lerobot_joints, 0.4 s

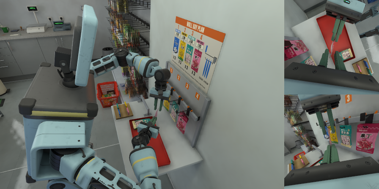R joints 89 48 -102 128 -37 -37 -76, 465 -31 1016, 67 74 -8, 75 -67 0, 2. L joints 126 15 -104 79 121 -77 111, 500 9 1060, -15 -21 -97, -78 62 -1, 20. Torso joints 463. Base. Camera 207 -622 1674, 24 77 -59, 96 -29 0
{"right_j1.pos": 89.0, "right_j2.pos": 47.8, "right_j3.pos": -102.1, "right_j4.pos": 127.8, "right_j5.pos": -37.2, "right_j6.pos": -36.8, "right_j7.pos": -75.6, "right_grip.pos": 2, "left_j1.pos": 125.7, "left_j2.pos": 14.7, "left_j3.pos": -104.2, "left_j4.pos": 79.5, "left_j5.pos": 121.4, "left_j6.pos": -77.2, "left_j7.pos": 111.0, "left_grip.pos": 18, "t1.pos": 462.6, "forward.pos": 0.0, "left.pos": 0.0, "turn_left.pos": 0.0}

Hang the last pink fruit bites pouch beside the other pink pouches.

{"right_j1.pos": 89.0, "right_j2.pos": 47.8, "right_j3.pos": -102.0, "right_j4.pos": 127.7, "right_j5.pos": -37.3, "right_j6.pos": -36.7, "right_j7.pos": -75.5, "right_grip.pos": 0, "left_j1.pos": 125.3, "left_j2.pos": 15.2, "left_j3.pos": -104.0, "left_j4.pos": 79.5, "left_j5.pos": 121.7, "left_j6.pos": -76.9, "left_j7.pos": 110.8, "left_grip.pos": 7, "t1.pos": 462.7, "forward.pos": 0.1, "left.pos": 0.0, "turn_left.pos": 0.0}
